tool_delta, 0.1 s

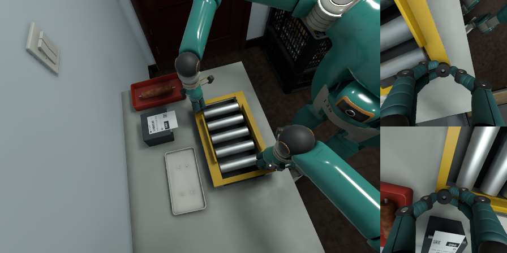R -63 677 400, 0 100 0, 49 0 -87, 19, tips 0 -19 145, 12 17 146, -12 17 146. L 185 674 149, 1 100 -1, 98 -1 -19, 19, tips 0 19 145, 12 -17 146, -12 -17 146. Base. Camera 1547, -12 90 41, 99 13 0

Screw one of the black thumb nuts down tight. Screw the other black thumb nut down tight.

R502500500500500547487t500499500m500500500 L499500500501500547499t500502500i500500500 B500500500
